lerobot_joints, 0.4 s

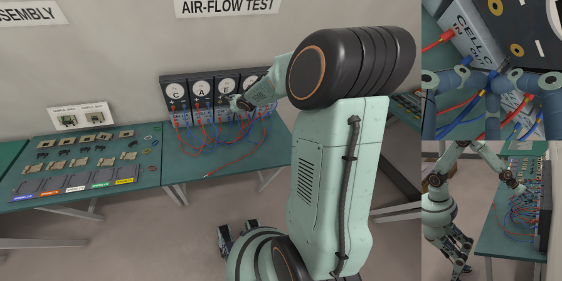R joints 4 25 106 -46 -4 104, 632 -34 165, 68 -1 -73, 36 -87 34, 8, tips 0 -14 133, 6 4 130, -11 8 133. Torso joints 254. Base. Head -10 54. Camera 46 197 693, 58 -10 -81, -17 -98 0
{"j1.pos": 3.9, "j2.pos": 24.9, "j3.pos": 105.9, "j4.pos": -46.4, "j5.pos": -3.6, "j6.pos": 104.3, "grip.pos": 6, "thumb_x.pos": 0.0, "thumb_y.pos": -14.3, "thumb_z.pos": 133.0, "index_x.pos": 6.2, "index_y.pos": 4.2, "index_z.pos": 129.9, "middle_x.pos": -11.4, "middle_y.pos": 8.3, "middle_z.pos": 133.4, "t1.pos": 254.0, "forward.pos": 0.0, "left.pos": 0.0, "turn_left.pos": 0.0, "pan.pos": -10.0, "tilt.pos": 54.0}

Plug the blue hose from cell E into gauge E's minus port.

{"j1.pos": 2.6, "j2.pos": 26.1, "j3.pos": 102.6, "j4.pos": -41.9, "j5.pos": 0.9, "j6.pos": 105.7, "grip.pos": 0, "thumb_x.pos": 0.0, "thumb_y.pos": -7.2, "thumb_z.pos": 128.1, "index_x.pos": 6.6, "index_y.pos": 4.3, "index_z.pos": 131.2, "middle_x.pos": -3.4, "middle_y.pos": -0.7, "middle_z.pos": 125.5, "t1.pos": 254.0, "forward.pos": -0.2, "left.pos": 0.0, "turn_left.pos": 0.0, "pan.pos": -10.1, "tilt.pos": 53.9}
